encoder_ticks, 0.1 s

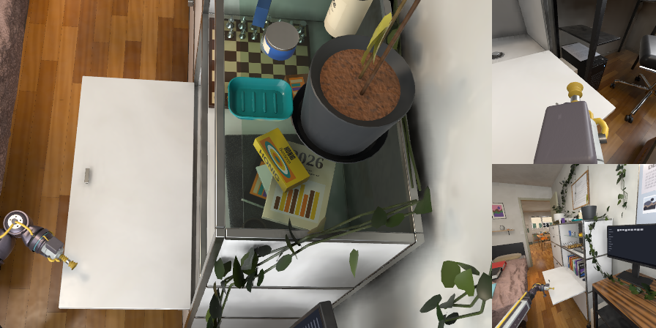R joints -52 98 10 29 -87 -88 66, 523 294 108, 81 -58 -4, -55 -79 28, 40. Torso joints 39. Camera 734 -143 1782, 14 41 -90, 99 -2 14
1455,3161,10,29,1055,1049,2799,40,39

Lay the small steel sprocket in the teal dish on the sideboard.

1479,3208,22,41,1182,1062,2734,40,39
